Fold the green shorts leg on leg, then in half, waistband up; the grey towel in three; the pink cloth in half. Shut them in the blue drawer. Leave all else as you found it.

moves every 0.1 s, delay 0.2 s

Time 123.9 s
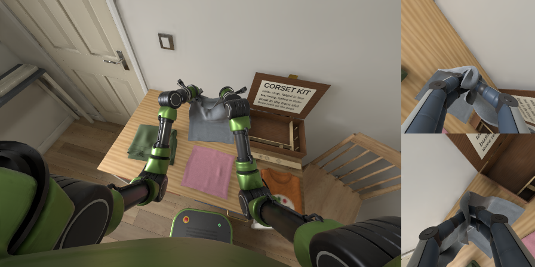C558 R533648392517579559548546425000t500489645i512504647m488504647e547651269 L491653401517579559581455537000t500512644i512499645m488497647e451651283 E508558

R505516518 L504516516498500500500
R505516518498500501500 L504516517498499500500
R505516517 L504515516
R504513515 L504514514499500501500
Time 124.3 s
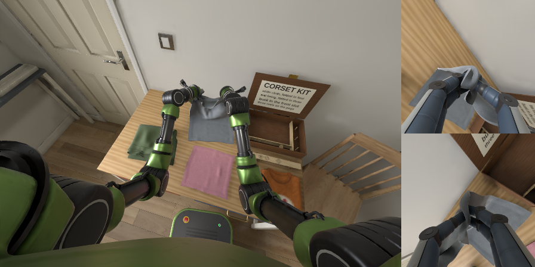C558 R535654398517580557547544424000t500489645i512504647m488504647e547649273 L493658407517580557581456538000t500512644i512499645m488497647e452649288 E508558

R503510511499500500500 L503510510499500501500
R502505506 L502506505
hold
R501500499
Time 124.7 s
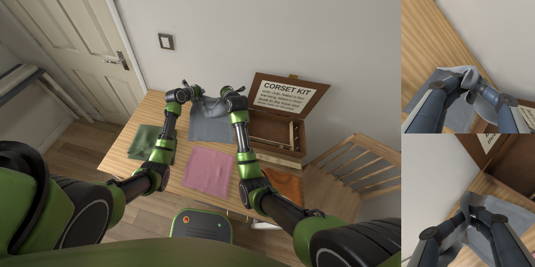C558 R536658403516582555547543423000t500489645i512504647m488504647e547647276 L494663412516582556581457539000t500512644i512499645m488497647e453647291 E508558

L500498499
hold
hold
R500499499
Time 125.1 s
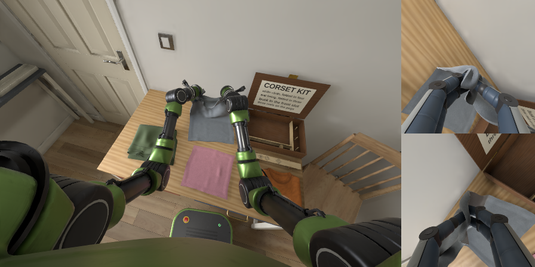C558 R536659403516582555547543423000t500489645i512504647m488504647e548647277 L494664412515582556581458540000t500512644i512499645m488497647e454647292 E508558

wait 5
R500499498 L500499498
R501499497 L501499497 B502501500
R502499495 L502499495 B504501500
R502499494 L502500494 B505502501
R503500492 L503500492 B506502501
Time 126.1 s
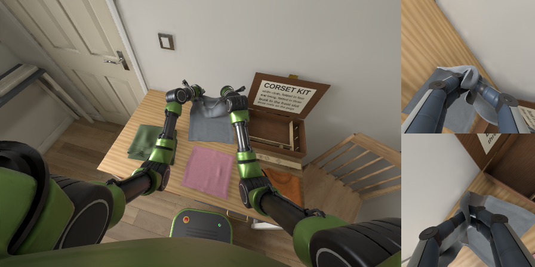C558 R536659403516582555547543423000t500489645i512504647m488504647e547647277 L494663412515582556581458540000t500512644i512499645m488497647e453647292 E508558

R503499489 L503499490 B507503501
R504499487 L504499488500501500500 B509503501
R505499486 L505499486 B510504501
R505500485 L506500485 B511504501
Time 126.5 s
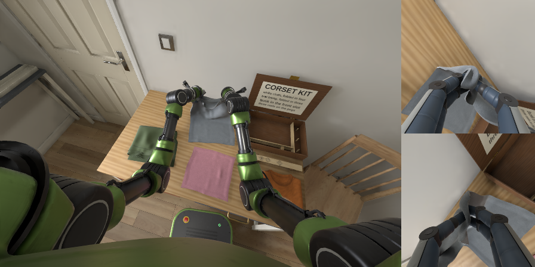C558 R537659401516582555547543423000t500489645i512504647m488504647e548648275 L495664410515582556581458540000t500512644i512499645m488497647e454648290 E508558

R506500484 L506500484 B511504502
R506500482500501500500 L506499483 B513504502
R507498480 L507499481 B514505502
R507499479 L507499481 B514506502
